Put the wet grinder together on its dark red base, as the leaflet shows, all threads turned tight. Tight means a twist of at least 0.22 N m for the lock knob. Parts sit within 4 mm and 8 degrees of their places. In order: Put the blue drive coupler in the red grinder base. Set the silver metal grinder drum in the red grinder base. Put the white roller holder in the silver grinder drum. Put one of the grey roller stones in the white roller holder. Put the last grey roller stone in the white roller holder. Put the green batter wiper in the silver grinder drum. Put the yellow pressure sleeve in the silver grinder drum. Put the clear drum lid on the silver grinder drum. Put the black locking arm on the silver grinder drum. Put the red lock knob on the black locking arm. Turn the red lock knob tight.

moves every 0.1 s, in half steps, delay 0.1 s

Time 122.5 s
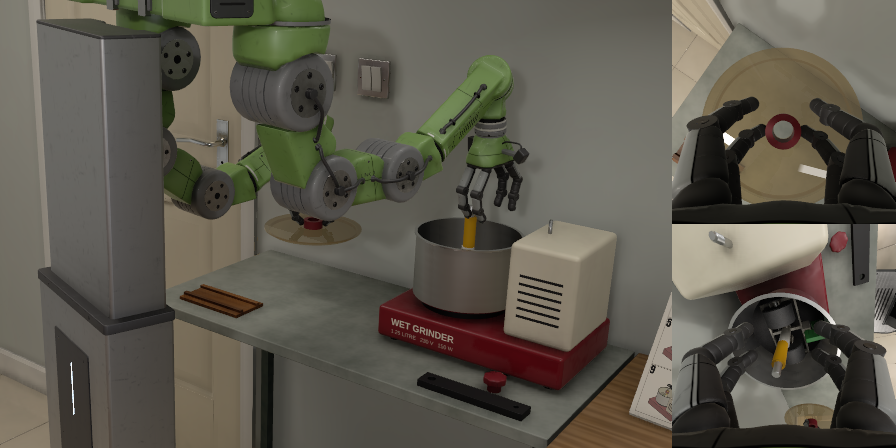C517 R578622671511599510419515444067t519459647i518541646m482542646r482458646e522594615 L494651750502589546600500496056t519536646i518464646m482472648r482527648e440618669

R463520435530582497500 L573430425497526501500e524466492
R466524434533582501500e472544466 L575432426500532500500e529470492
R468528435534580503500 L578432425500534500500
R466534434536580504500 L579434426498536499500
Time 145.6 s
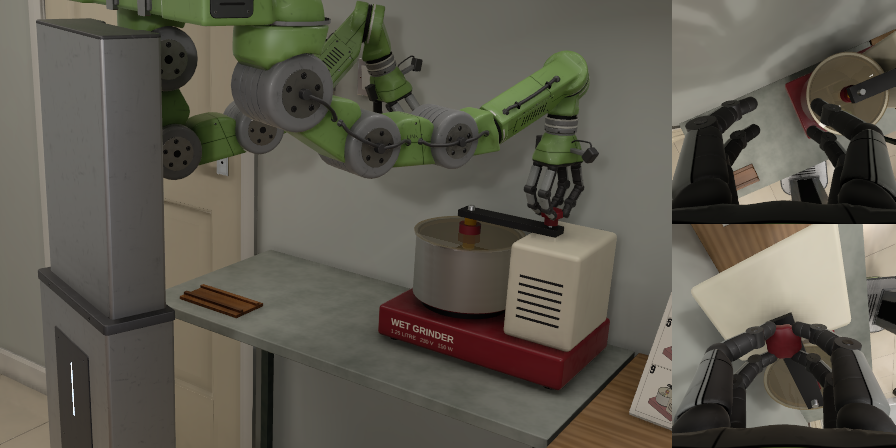C517 R607620663501600500411501455016t520485645i518516645m482515645r482484645e545577619 L540597718537591521549500413059t519537646i518462647m482463647r482537647e463587675

R497502496500618500500i502455468m502456470r502543472
R497502496500620500500i502455468m502456470r502543472
R497502496501620498500i502455468m502456470r502543472
R497502496500620500500i502455468m502456470r502543472
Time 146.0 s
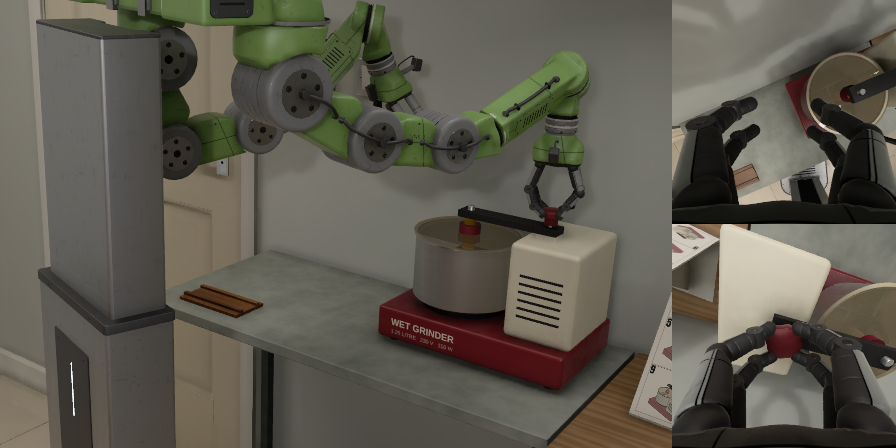C517 R607620663501600500409501542016t520485645i518516645m482515645r482485645e546579619 L540597718537591521549500413059t519537646i518462647m482463647r482537647e463587675

R497502496502620501500i502455468m502456470r502542472
R496502496500620500500i502455468m502456470r502543472
R496502496500618500500i502455468m502456470r502543472
R495502497500620500500i502455468m502456470r502543472
